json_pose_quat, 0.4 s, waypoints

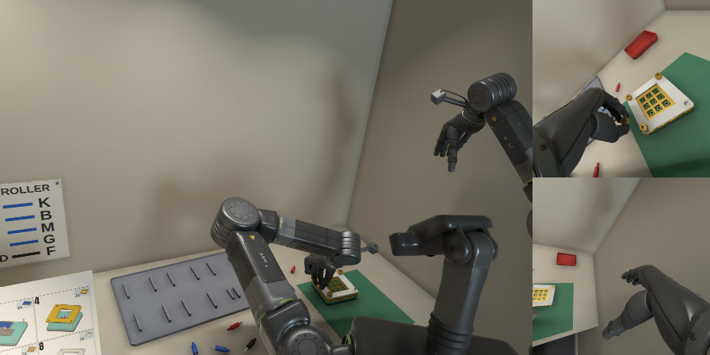R 545 -86 1293, 0 0 -100, 100 -1 0, 96, tips 15 -12 123, 21 106 124, 4 106 125, -13 107 122, -28 104 102. L 505 173 871, 0 0 -100, -87 -49 0, 7, tips 15 -35 125, 24 -57 126, 6 -57 125, -10 -43 56, -22 -42 51. Base. Camera -459 280 1599, 92 8 -39, 14 -99 10
{"right": {"position": [0.545, -0.086, 1.293], "rotation": [0.001, 0.709, 0.705, 0.001], "gripper": 0.096, "thumb": [0.015, -0.012, 0.123], "index": [0.021, 0.106, 0.124], "middle": [0.004, 0.106, 0.125], "ring": [-0.013, 0.107, 0.122], "little": [-0.028, 0.104, 0.102]}, "left": {"position": [0.505, 0.173, 0.871], "rotation": [0.001, -0.864, 0.503, 0.000], "gripper": 0.007, "thumb": [0.015, -0.035, 0.125], "index": [0.024, -0.057, 0.126], "middle": [0.006, -0.057, 0.125], "ring": [-0.010, -0.043, 0.056], "little": [-0.022, -0.042, 0.051]}, "base": [0.000, 0.000, 0.000]}

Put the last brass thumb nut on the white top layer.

{"left": {"position": [0.540, 0.076, 0.871], "rotation": [0.001, -0.958, 0.286, -0.002], "gripper": 0.000, "thumb": [0.017, -0.049, 0.121], "index": [0.023, -0.050, 0.124], "middle": [0.006, -0.053, 0.123], "ring": [-0.011, -0.043, 0.056]}}
